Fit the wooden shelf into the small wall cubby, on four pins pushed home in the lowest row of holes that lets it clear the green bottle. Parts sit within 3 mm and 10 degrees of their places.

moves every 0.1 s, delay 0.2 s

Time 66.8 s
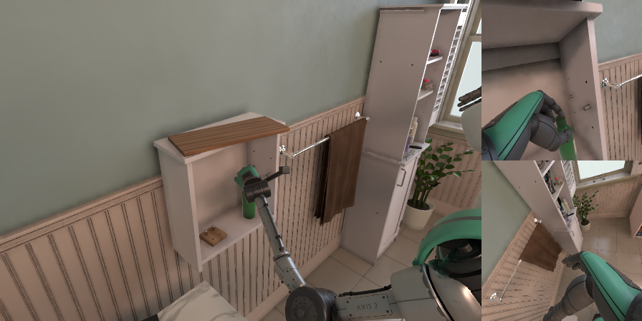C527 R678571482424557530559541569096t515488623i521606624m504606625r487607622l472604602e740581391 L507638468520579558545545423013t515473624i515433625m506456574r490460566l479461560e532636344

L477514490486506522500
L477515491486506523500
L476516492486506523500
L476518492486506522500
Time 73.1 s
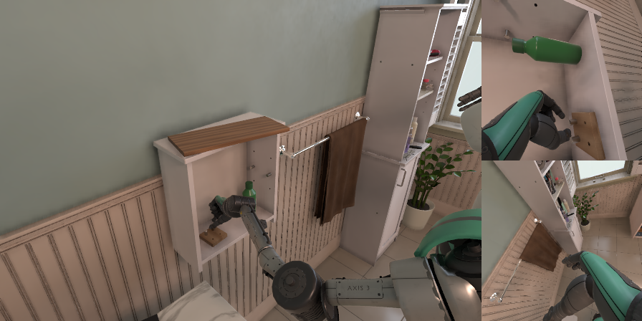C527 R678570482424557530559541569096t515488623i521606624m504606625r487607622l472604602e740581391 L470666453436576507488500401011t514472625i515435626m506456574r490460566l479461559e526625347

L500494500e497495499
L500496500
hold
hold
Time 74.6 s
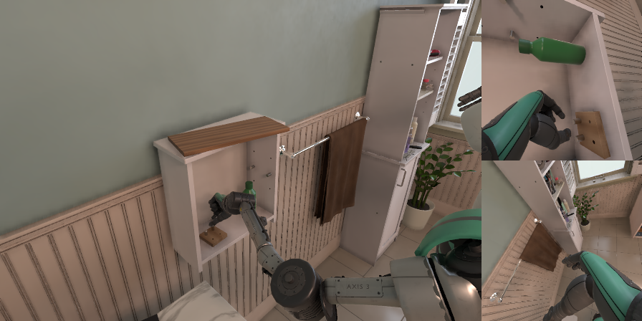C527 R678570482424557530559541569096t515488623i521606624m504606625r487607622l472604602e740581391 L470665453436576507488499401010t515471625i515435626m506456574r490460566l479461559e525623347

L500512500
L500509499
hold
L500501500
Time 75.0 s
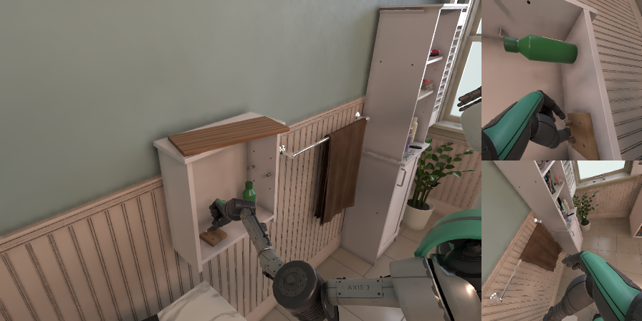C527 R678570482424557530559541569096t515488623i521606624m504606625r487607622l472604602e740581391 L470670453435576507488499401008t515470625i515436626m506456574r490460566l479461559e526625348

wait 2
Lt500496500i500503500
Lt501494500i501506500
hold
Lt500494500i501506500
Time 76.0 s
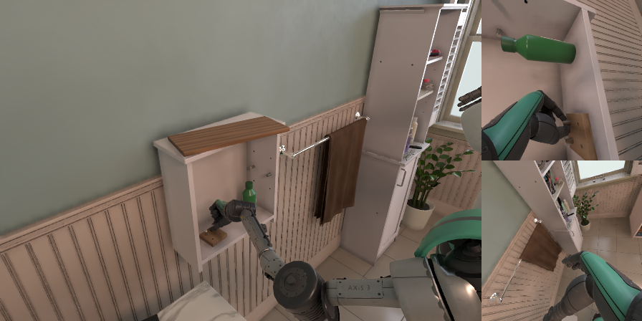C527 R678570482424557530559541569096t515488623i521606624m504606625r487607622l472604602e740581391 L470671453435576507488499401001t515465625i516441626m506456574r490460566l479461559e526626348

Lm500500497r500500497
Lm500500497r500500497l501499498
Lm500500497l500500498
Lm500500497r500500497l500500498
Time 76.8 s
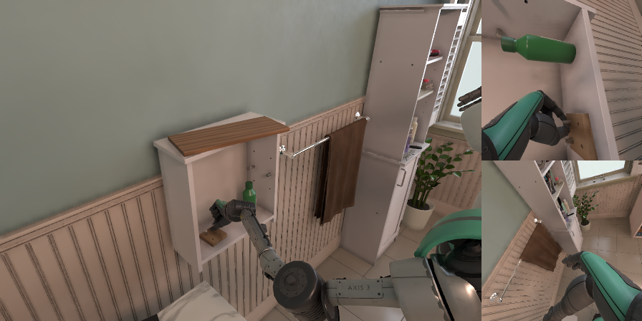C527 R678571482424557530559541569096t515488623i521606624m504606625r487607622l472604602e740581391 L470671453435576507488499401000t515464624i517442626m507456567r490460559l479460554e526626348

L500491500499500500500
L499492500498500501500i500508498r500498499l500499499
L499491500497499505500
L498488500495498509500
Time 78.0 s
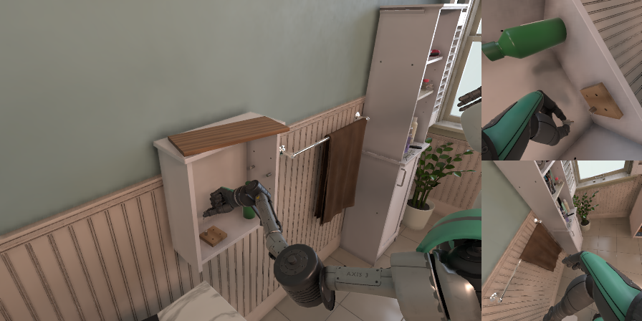C527 R678570482424557530559541569096t515488623i521606624m504606625r487607622l472604602e740581391 L465654451409537484503468405000t515464624i516441626m507456564r490458557l478459552e527621354

L492487497487496521500
L491488496486496521500
L490488496486496521500
L489489497487496521500
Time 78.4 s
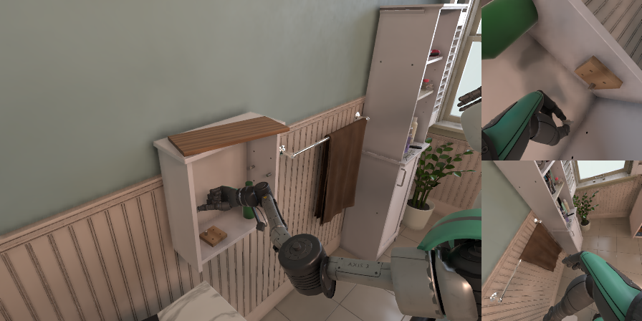C527 R678570482424557530559541569096t515488623i521606624m504606625r487607622l472604602e740581391 L461647449403503475521454414000t515464624i516441626m507456564r490458557l478459552e530619360

L488489497487497521500
L488488497487497521500
L488489497489497518500
L489492497491498515500
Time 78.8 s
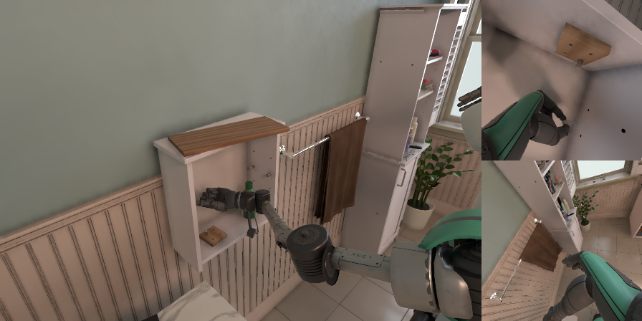C527 R678571482424557530559541569096t515488623i521606624m504606625r487607622l472604602e740581391 L457641448409468473541448425000t515464624i516441626m507456564r490458557l478459552e534618367

L490494496493498510500
L493496496496499506500t501493498i502509497
L495498496
L497500497499500501500
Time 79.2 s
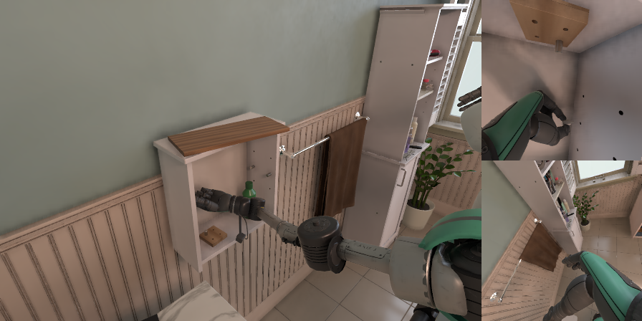C527 R678571482424557530559541569096t515488623i521606624m504606625r487607622l472604602e740581391 L453637446419447475554448433000t515464624i516441626m507456564r490458557l478459552e541618374

hold
L500500500500500500500
hold
hold
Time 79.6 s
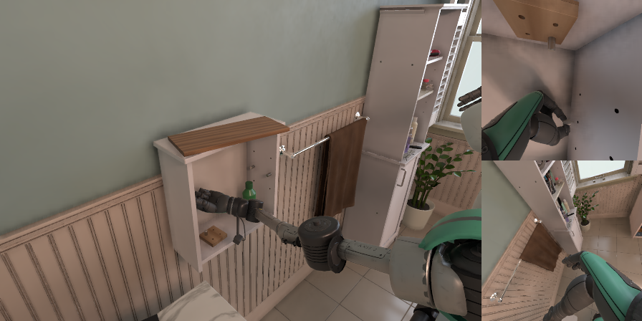C527 R678570482424557530559541569096t515488623i521606624m504606625r487607622l472604602e740581391 L451636445420446475555449434000t516464624i516442626m507456564r490458557l478459552e542618374

hold
L499499498500501500500
L498499497501502501500
L497499495501502501500
L497499496
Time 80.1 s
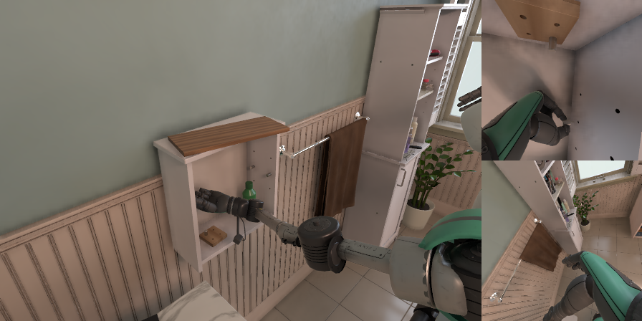C527 R678571482424557530559541569096t515488623i521606624m504606625r487607622l472604602e740581391 L452636445419446476554449434000t516464624i516442626m507456564r490458557l478459552e541618373

L496499496
L497500498
L498500498
L498500498
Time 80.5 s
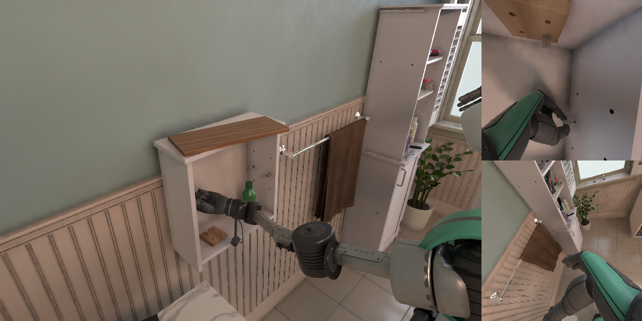C527 R678570482424557530559541569096t515488623i521606624m504606625r487607622l472604602e740581391 L450636444419445477554450432000t516464624i516442626m507456564r490458557l478459552e537618370

hold
hold
L501499501
L503499502
L503499502
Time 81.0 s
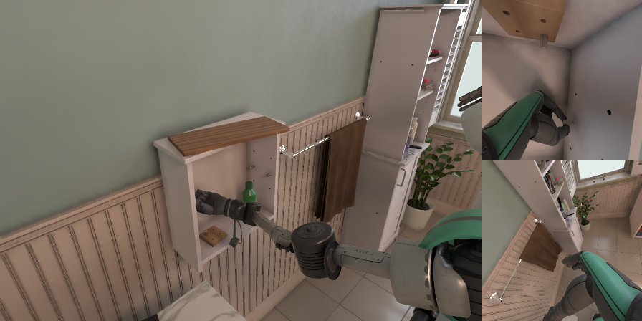C527 R678571482424557530559541569096t515488623i521606624m504606625r487607622l472604602e740581391 L449636443420445477554450432000t516464624i516442626m507456564r490458557l478459552e537619370

hold
L500499499
L499500498
L498500497
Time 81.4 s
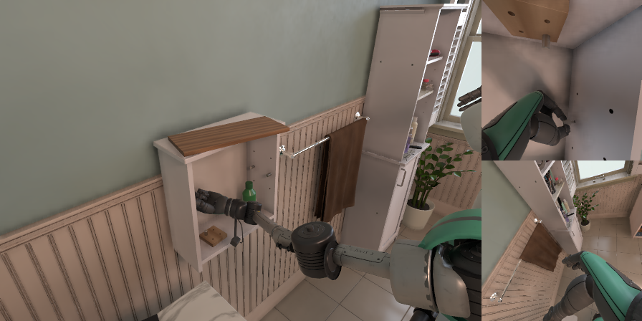C527 R678570482424557530559541569096t515488623i521606624m504606625r487607622l472604602e740581391 L450636444420445477554450432000t516464624i517442626m507456564r490458557l478459552e537618370

L497500497
hold
hold
L501499501
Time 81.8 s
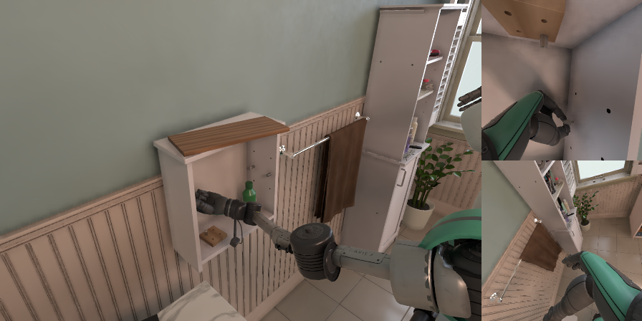C527 R678570482424557530559541569096t515488623i521606624m504606625r487607622l472604602e740581391 L450636443419445477554450432000t516464624i516442626m507456564r490458557l478459552e536619369

L502499503
L502500503
hold
L501500501
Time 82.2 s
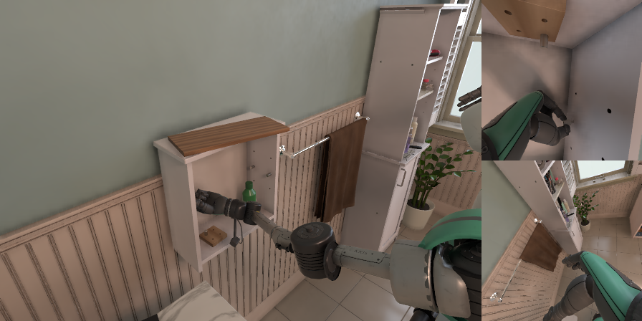C527 R678570482424557530559541570096t515488623i521606624m504606625r487607622l472604602e740581391 L450636443420445477554450432000t516464624i517442626m507456564r490458557l478459552e537618370

L499499500
L497499498
L497500497
L498500497
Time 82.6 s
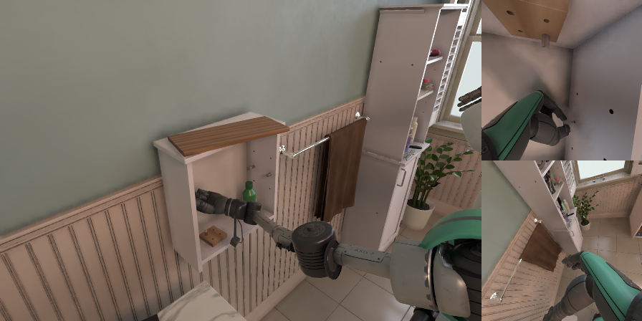C527 R678571482424557530559541569096t515488623i521606624m504606625r487607622l472604602e740581391 L450636444420445477554450432000t516464624i517442626m507456564r490458557l478459552e537618370

hold
hold
Lt501495499i501507498
Lt500498499i500502499
Lt500501500i500499500
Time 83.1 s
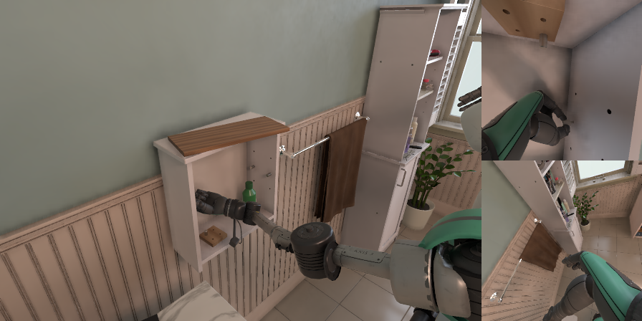C527 R678571482424557530559541569096t515488623i521606624m504606625r487607622l472604602e740581391 L449636443420445477554450432001t515464625i517442626m507456564r490458557l478459552e537619369

Lt500501500i500499500
Lt500502500i500498500
Lt500503500i500498500
Lt500504500i499496500
Lt500503500m500500502r500501502l500501501
Li499498500m500501505r500501504
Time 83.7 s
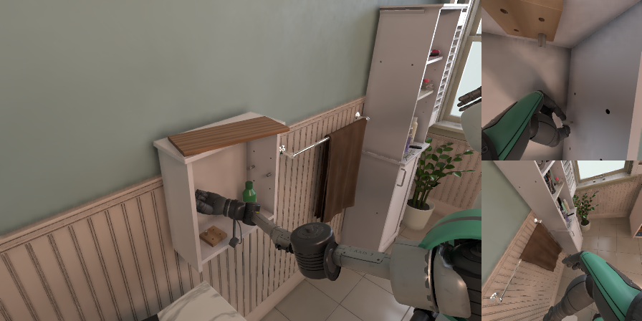C527 R678570482424557530559541569096t515488623i521606624m504606625r487607622l472604602e740581391 L449636443420445477554450432004t515467624i516439626m507456564r490458557l478459552e537618369

Lm500500504l501503503
L501500501i500501499m500500502l501501505
L503500503m500501504r500500502
L506500505499500500500r500500502l500500503
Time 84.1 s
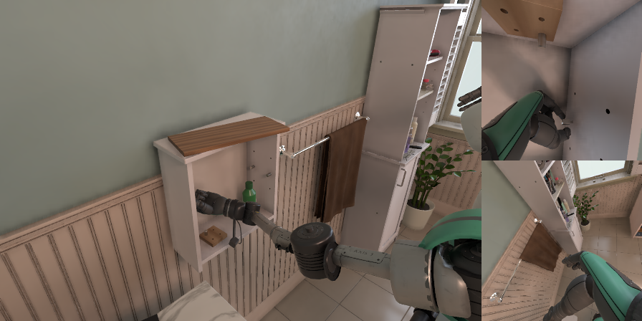C527 R678571482424557530559541569096t515488623i521606624m504606625r487607622l472604602e740581391 L449636443420445477554450432008t515469624i515436626m507457568r490459560l478460553e537618369

L509500506497499500500l500500502
L510500506495497499500m500500502r500500502l500500502
L509500504494496498500
L507500501494496498500r500500502
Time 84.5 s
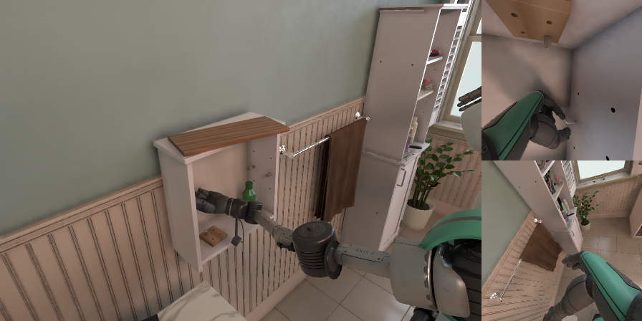C527 R678570482424557530559541569096t515488623i521606624m504606625r487607622l472604602e740581391 L451636445420445478554449433007t515469624i516437625m507458572r490459563l478461558e538619371

L503500499496498499500m499499501
L501500499r500501501
Lm500499501r500501501
Lm500499501
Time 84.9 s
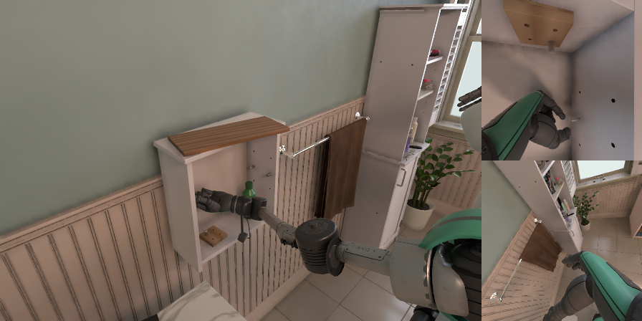C527 R678571482424557530559541569096t515488623i521606624m504606625r487607622l472604602e740581391 L454636446420445478556442440007t515469624i516437625m507458573r490459565l478461559e539618372

Lt500497500i500502500
Lt500495500i500504500
Lt500495500
Lt500495500i500504500
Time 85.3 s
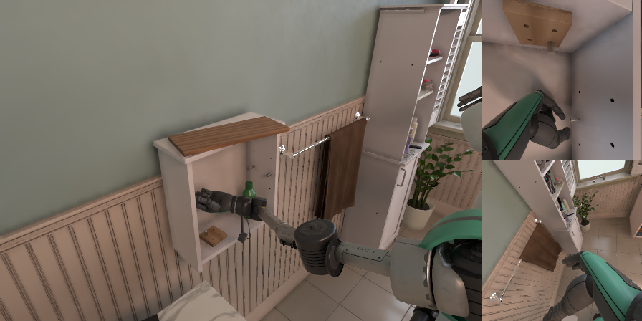C527 R678571482424557530559541569096t515488623i521606624m504606625r487607622l472604602e740581391 L454636445420445478556442440006t515468624i516438625m506456574r490460566l478461559e539618372

Lt500495500i500504500
Li500504500
Lt500495500i501504500
Lt500495500i501504500
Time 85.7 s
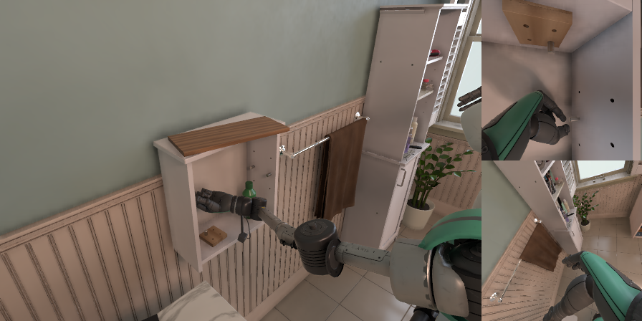C527 R678570482424557530559541569096t515488623i521606624m504606625r487607622l472604602e740581391 L454636445420445478556442440000t515462624i516443625m506456574r490460566l478461559e539618372

L499499499i501504500
L497500496499500501500t500498499i500502499
L494500493t500493498i500506498m500500499r500500499l501500499
L491500490t500494498m500500497r500500497l501500497
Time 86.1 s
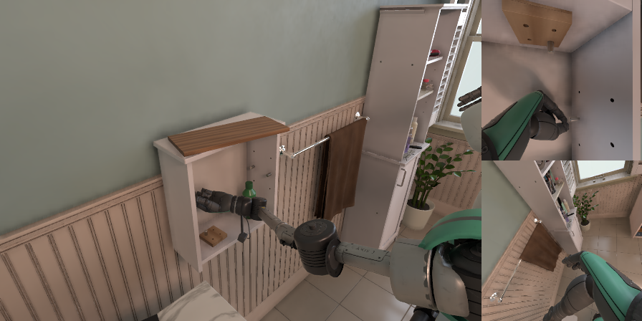C527 R678571482424557530559541569096t515488623i521606624m504606625r487607622l472604602e740581391 L454636445420445478556442440000t515458625i517446626m506456574r490460566l478461559e539618372

L487498486500499500500i501505499e487496489
L480497478m500500497r500500497e484495484
L474497472m500500497r500499498l500499498
L474497472m500500497
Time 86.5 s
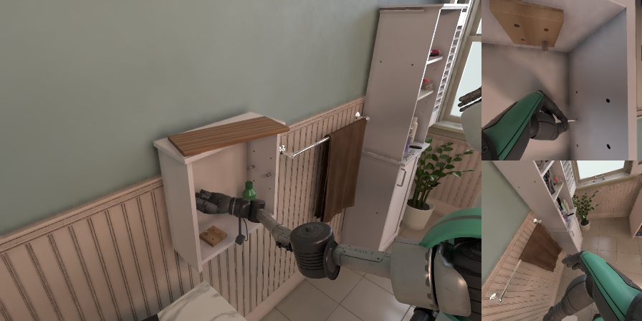C527 R679571483424557531559541569096t515488623i521606624m504606625r487607622l472604602e740581391 L453636444420444481555442440000t515457624i516446626m506456572r490460563l479461557e536618369

L478498474t501494498i503515495r499499498
Lm500500497r499499498l500499498
Lt500498499i503516495m500500498
Ll500500499
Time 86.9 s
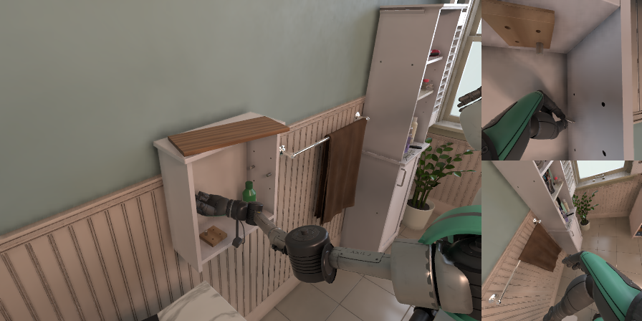C527 R679571484424557530559542569096t515488623i521606624m504606625r487607622l472604602e740581391 L451637443418445483553441439000t516451622i515438628m506456569r490459561l479460555e532618365

hold
L481492477
L487493483
L494493491
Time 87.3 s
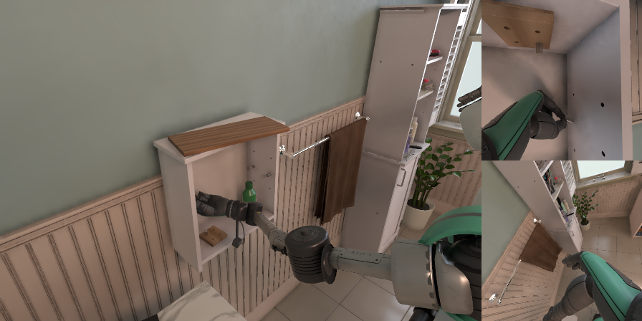C527 R679571484424557530559542569096t515488623i521606624m504606625r487607622l472604602e740581391 L451637443418445483553441439000t516450622i515437627m506456567r490458560l478459554e532618365

L500494497
L505494502t500499500i503517496
L507495503i503518495
L507495503t501497499i503518495m500500499r500500499l501500499
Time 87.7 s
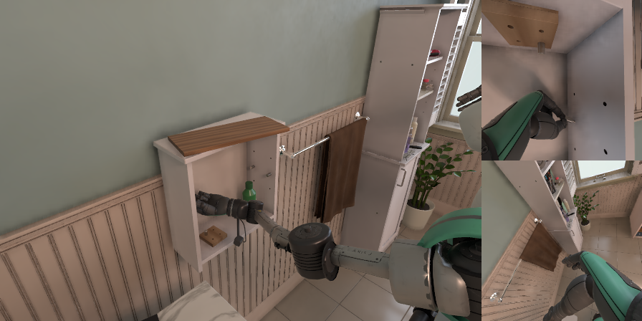C527 R677571483424558530559541570096t515488623i521606624m504606625r487607622l472604602e739581392 L452637443419445480555442440000t516451622i515438627m506456567r490458560l478459554e535618368

L505497501t500501500i501509497r500499498
L503499502i501507498r500500499
Li501506498m500500501r500500501l500500501
Lt500498499
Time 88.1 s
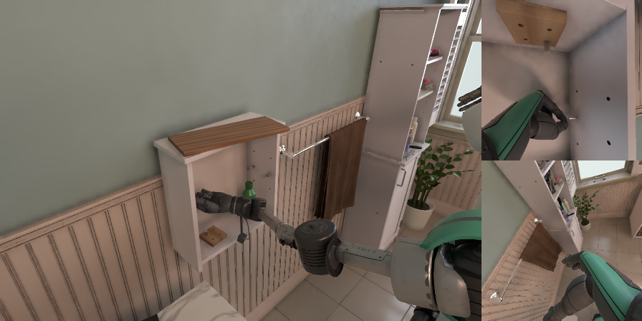C527 R678570482424557530559541570096t515488623i521606624m504606625r487607622l472604602e739581392 L454636444420444478557442441000t515455624i516444626m506456566r490458559l479459553e539618371

hold
Lt500499499m500500501
Li501505498
hold
L499500499i501504499
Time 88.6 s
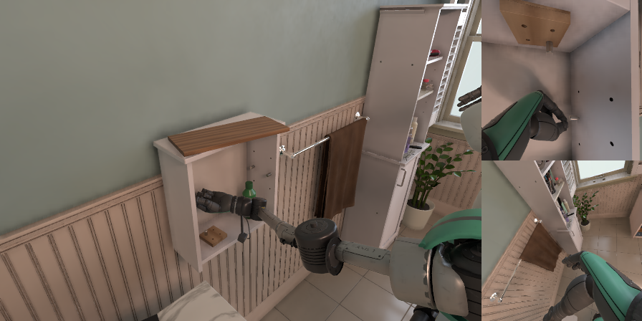C527 R678571482424557530559541569096t515488623i521606624m504606625r487607622l472604602e740581391 L454636445420444478557442441000t515456623i516445626m506456567r490458560l478459554e539618372

L497501498
L495501497
L495501496
L496500495
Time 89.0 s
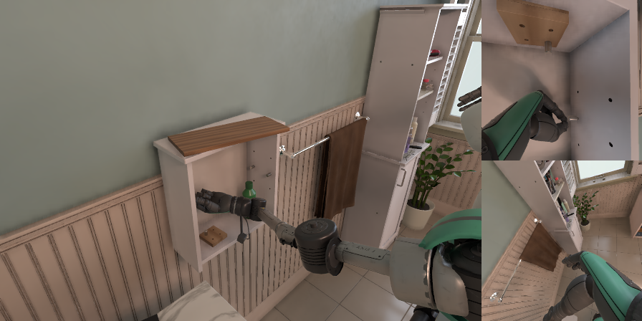C527 R678571482424557530559541569096t515488623i521606624m504606625r487607622l472604602e740581391 L454636445420444478557442441000t516456623i517445626m506456568r490458560l478459554e539618372

L493499491
L488497485
L481496478
L475495472
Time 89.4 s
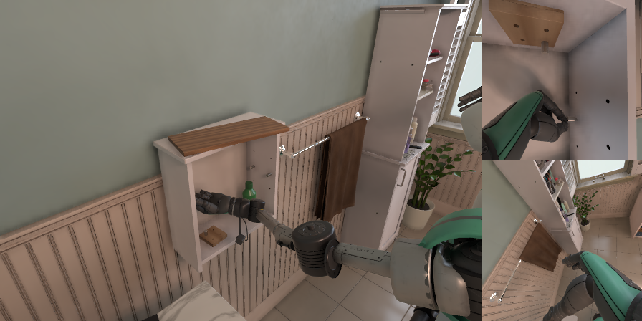C527 R678571483424557530559541569096t515488623i521606624m504606625r487607622l472604602e740581391 L453636444420444480556442440000t516456623i516445626m506456568r490458560l478459554e537618370

L476496472t500497499i502509497m500500501r500500501l501501501
Lt501493497i503513495m500500499r500500499l501500500
Lt501492497i503516494m500500497r500499498l500499498
Ll500499498
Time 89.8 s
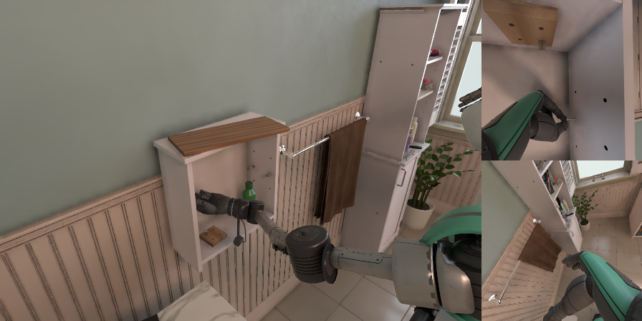C527 R680571484424557530559542569096t515488623i521606624m504606625r487607622l472604602e740581391 L452636444419444483553442438000t515454622i515441627m506456568r490458560l479460555e532618365

Lt500498500i502513496m500500497r500499497l500499498
Lt500503501i502508498
L478497474m500500501r500501500l501500500
L483498481t500502501m500500502r500501502l501501502
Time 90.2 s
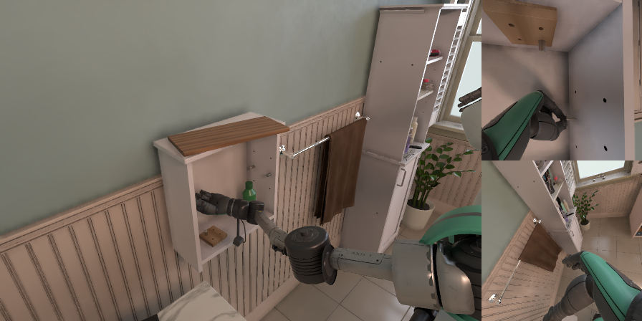C527 R679571484424557530559542569096t515488623i521606624m504606625r487607622l472604602e740581391 L452636444419444484552442438000t516452622i515441627m506456565r490457558l478459552e532618364

L489499489t500499500i502511497m500500503r500501503
L496499496t500494498i503516495m500500501r500500501
L501499500t501492497i503517494m500500499r500499499l500500499
L503498502i503516495m500500497r500499498l500499498
